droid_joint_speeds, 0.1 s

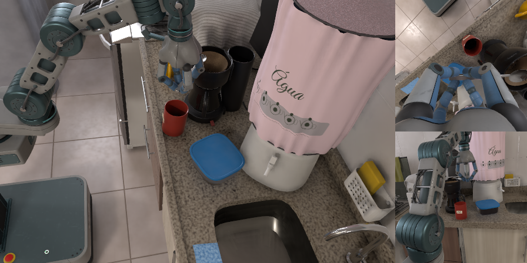R joints 11 1 25 49 1 102 -22, 640 -124 1169, 7 -1 -100, 99 16 7, 17, tips 0 -18 156, 18 0 156, 0 18 156, -18 0 156. Torso joints 581. Camera 476 -796 1803, 21 60 -77, 97 -21 10

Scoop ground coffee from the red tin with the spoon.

[-0.20, 0.05, -0.03, 0.07, 0.09, -0.12, 0.60, 0.99, 0.000, 0.000, 0.000, 0.000, 0.000, 0.000, 0.000, 0.000, 0.000, 0.000, 0.000, 0.000, 0.000]
